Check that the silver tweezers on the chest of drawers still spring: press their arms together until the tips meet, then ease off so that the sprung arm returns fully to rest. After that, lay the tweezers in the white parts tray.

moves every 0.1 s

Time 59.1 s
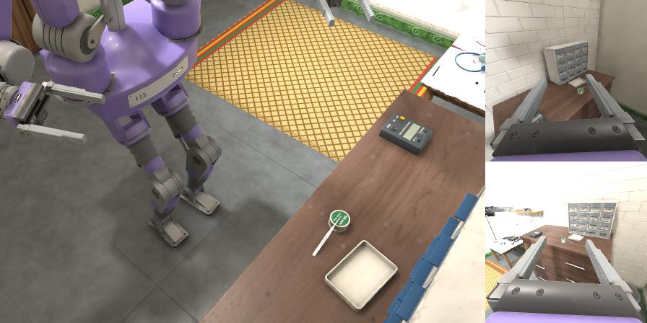C551 R429636384598507480480515403080e399560450 L558630452515507401401501485080e472563523

R500500500500500500460
R506502499499500502460
R516505497496499505460
R529509495493498509500
R540513493491498512460
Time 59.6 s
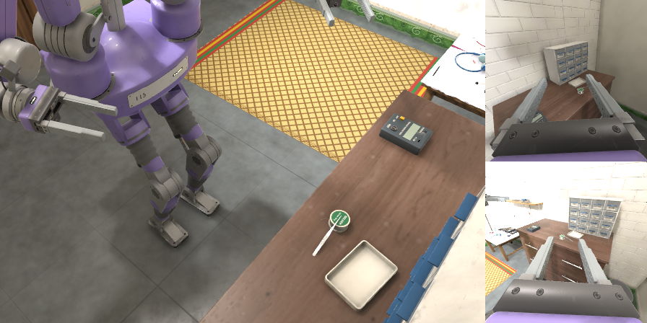C551 R439639382597515482481506402043e401560454 L557630452515507401401501485080e472563523

R546515492490498514465
R546517491489498515500
R546518491489498515500
R546518491489498515500
R545518491489498515500
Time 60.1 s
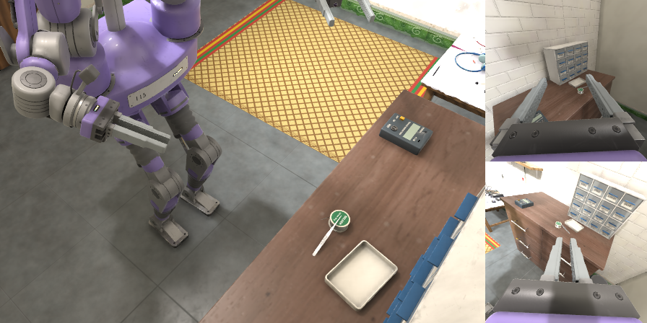C551 R464648377591538481487481403015e401559462 L558630452515507401401501485080e472563523

R545519490489498515500
R545520490489498515500
R545521490489498515500
R545521490489497515500
R545522490489497515500
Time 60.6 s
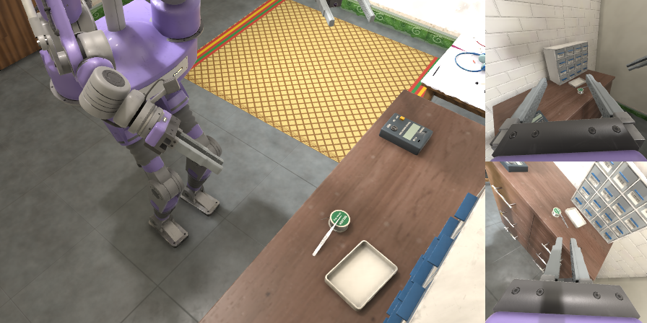C551 R489660372578557475501459409015e403560456 L557630452515507401401501485080e472563523

R544522490489498515500
R543523491489498514500
R543524491489497514500
R542525491489497515500
R542525491489498515500
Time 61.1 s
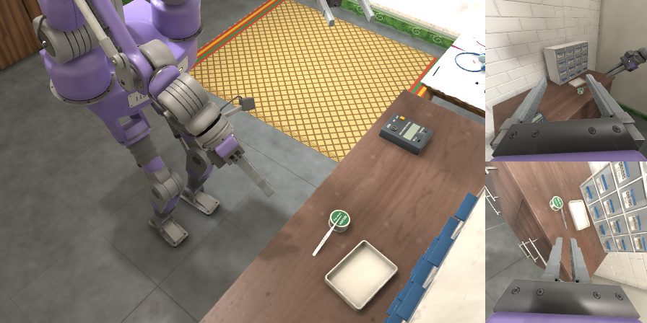C551 R513673367562570465518444419015e416565443 L558630452515507401401501485080e472563523

R541526491489498515500
R540528491489498515500
R539530492489497515500
R534529492490497514500
R528526494491498512500
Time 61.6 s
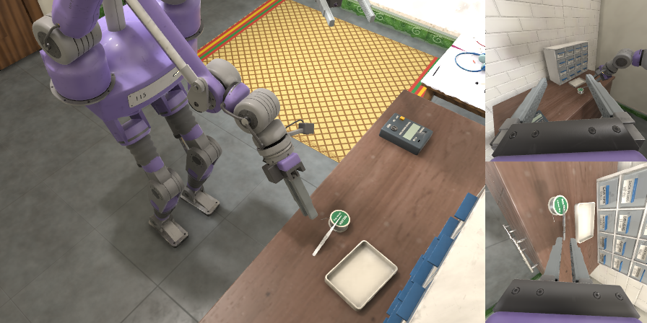C551 R534688362544577453538437433015e437578434 L558630452515507401401501485080e472563523

R521521496493499509500
R514516497495499506500
R507510498497499504500
R502504499
hold
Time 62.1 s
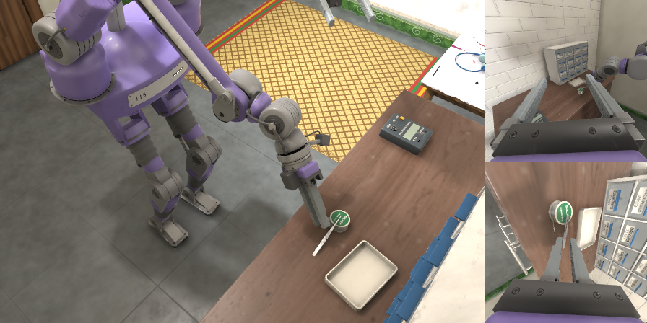C551 R539694361538577448545436437015e446586433 L558630452515507401401501485080e472563523

hold
R502507495
R504514490
R505514490
R504510493
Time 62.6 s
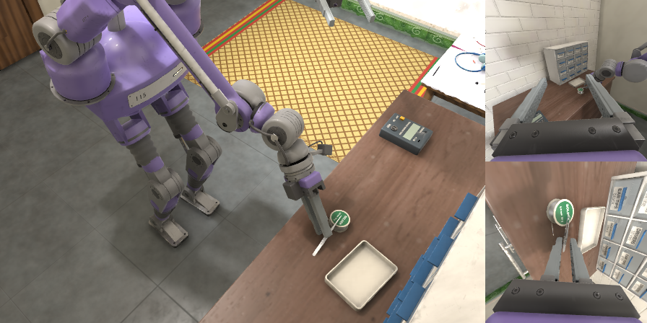C551 R541699358538577448545436437015e449590430 L558630452515507401401501485080e472563523

R503507495
R502505497
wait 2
R500500500
hold
R500500500500500500485
hold
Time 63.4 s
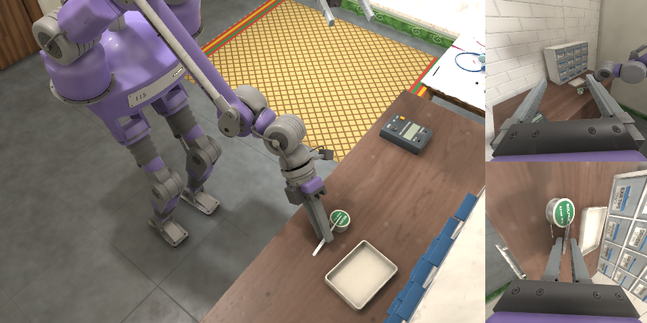C551 R541701357538577448545436437015e450592429 L558630452515507401401501485080e472563523

hold
hold
hold
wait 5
R500500500500500500513
hold
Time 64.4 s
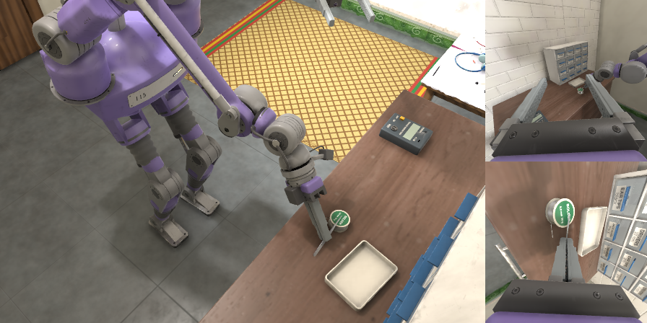C551 R541701357538577448545436437001e450592429 L558630452515507401401501485080e472563523

hold
hold
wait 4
R500500500500500500486
hold
hold
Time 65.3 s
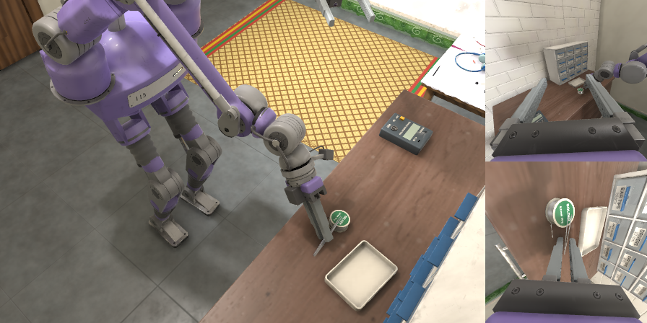C551 R541701357538577448545436437004e450592429 L558630452515507401401501485080e472563523

hold
R500497499
R501491498500499501500
R504485495501496503500
R507482491501493506500
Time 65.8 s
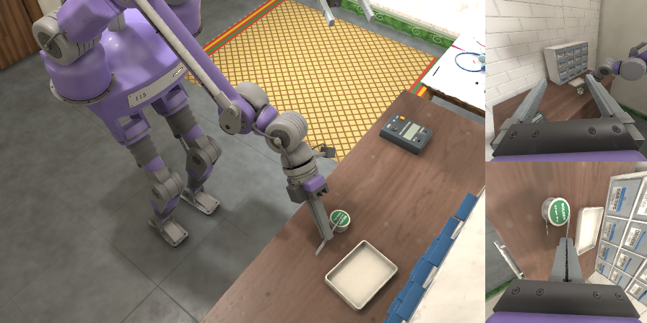C551 R542697356538578450548437438001e449590429 L558630452515507401401501485080e472563523

R511483484501490508500
R515485477501488509500
R519489473502487510500
R521495472502486511500
R519500473501487510500
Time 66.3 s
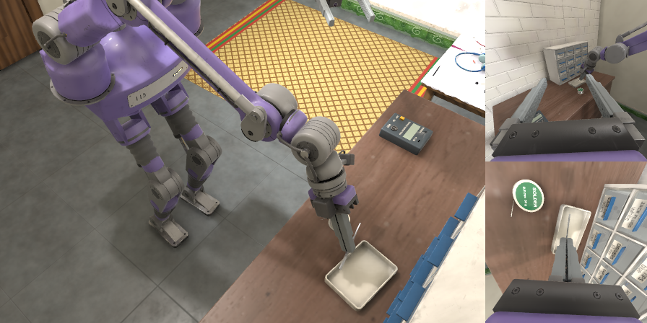C551 R551691344532586461571450450001e452599423 L557630452515507401401501485080e472563523

R517504477501489508500
R512507482501491507500
R507508488500493505500
R504506494500496502500
hold
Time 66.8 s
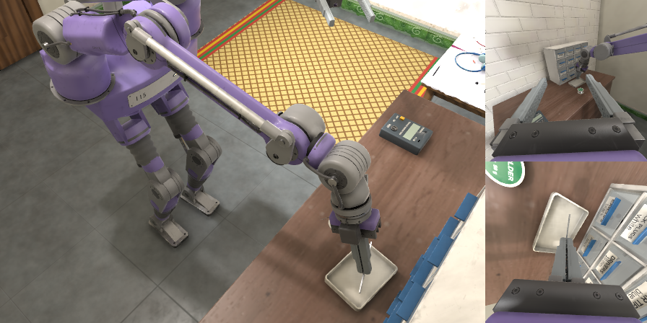C551 R557694335528590467583460461001e458615417 L558630452515507401401501485080e472563523

R501501500
R500500500499500500500
R500500500
R500500501500500500500
hold
R500501500
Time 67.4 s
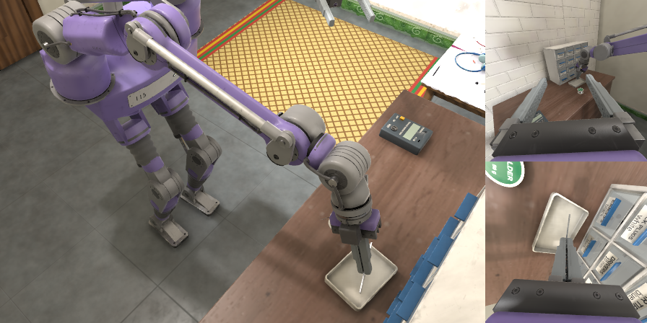C551 R557694335528590466583460461001e458615417 L558630452515507401401501485080e472563523

R500507500
R500513500
R500513500500501500500
R499511500
R499509500
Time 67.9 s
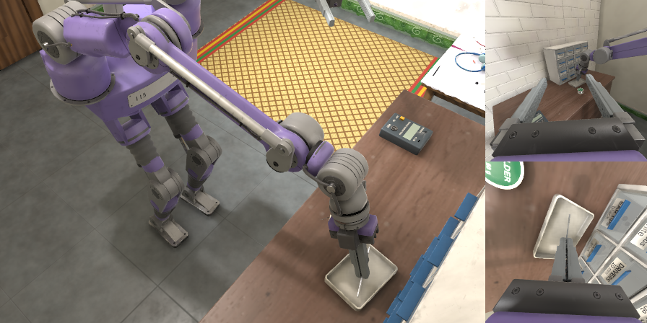C551 R557699335528590466583460461001e458618416 L558630452515507401401501485080e472563523

R500506500
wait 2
R500500500
hold
R500500500500500500511
hold
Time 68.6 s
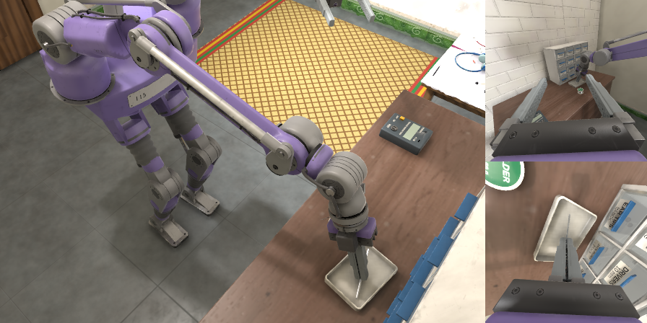C551 R557701335528590466583460461001e459619416 L558630452515507401401501485080e472563523

hold
hold
hold
hold
R494486502500500500540
R489472506500500500540
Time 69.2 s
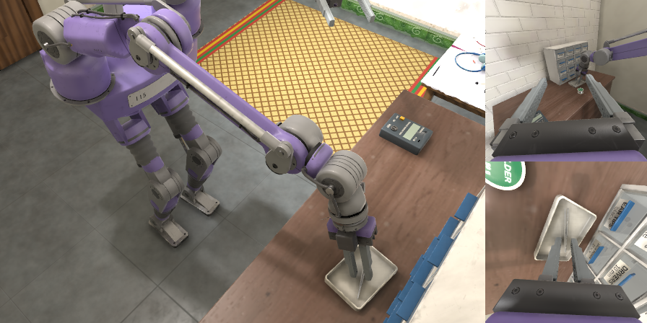C551 R556699336528590466583460461026e458616417 L558630452515507401401501485080e472563523

R485463511500500500540
R483460514500500500539
R481462518
R479467520
R481477517
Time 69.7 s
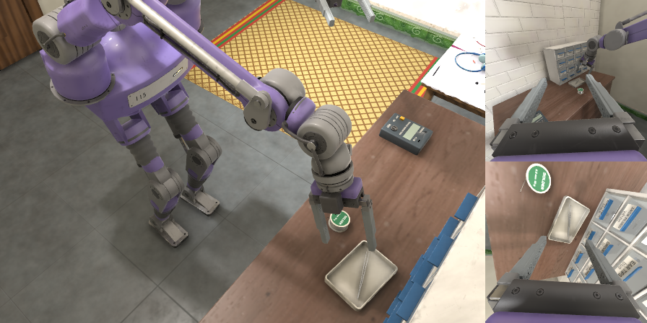C551 R546679344528590466583459461080e448593424 L558630452515507401401501485080e473563523

R485486513
R492494507
R498498502
hold
hold
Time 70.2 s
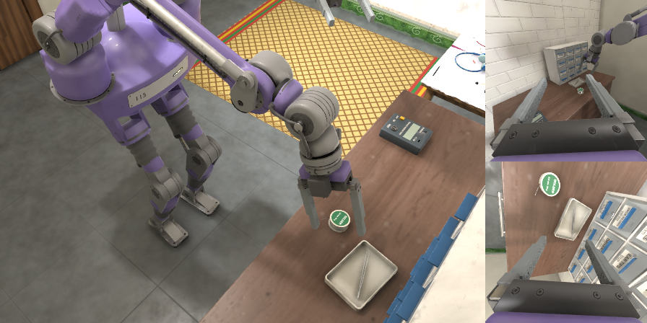C551 R542675348528590466583460461080e445588427 L558630452515507401401501485080e472563523

hold
hold
hold
hold
hold
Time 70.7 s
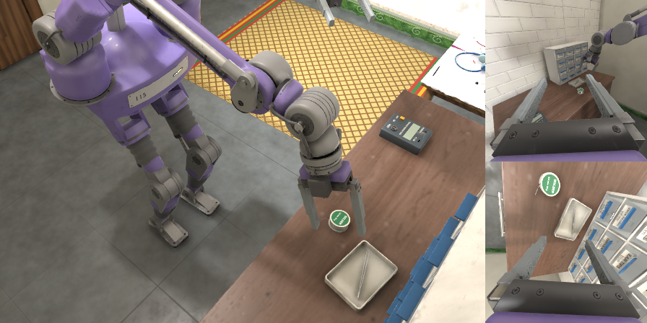C551 R542675347528590466583460461080e445588427 L558630452515507401401501485080e472563523

hold
hold
hold
hold
hold
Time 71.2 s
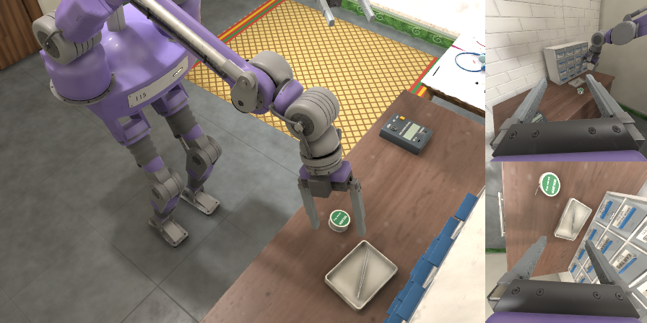C551 R542675347528590466583460461080e445588427 L558630452515507401401501485080e472563523

done
